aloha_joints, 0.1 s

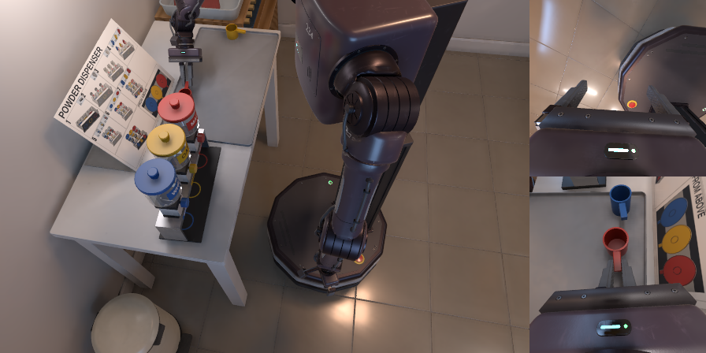R joints 65 66 -121 60 -15 52 -146, 435 -446 800, 19 63 -75, 96 -29 0, 13. L joints 16 24 -122 42 -2 -13 119, 116 273 472, 0 0 -100, 0 -100 0, 110. Torso joints 808. Base. Camera 329 588 1807, -7 -50 -87, -97 23 -6
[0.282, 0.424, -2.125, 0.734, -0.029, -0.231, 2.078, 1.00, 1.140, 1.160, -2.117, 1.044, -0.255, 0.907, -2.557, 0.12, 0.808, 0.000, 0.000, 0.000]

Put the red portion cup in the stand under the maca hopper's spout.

[0.282, 0.424, -2.126, 0.734, -0.028, -0.231, 2.078, 1.00, 1.226, 1.243, -2.142, 1.209, -0.317, 0.824, -2.582, 0.00, 0.808, 0.000, 0.000, 0.001]
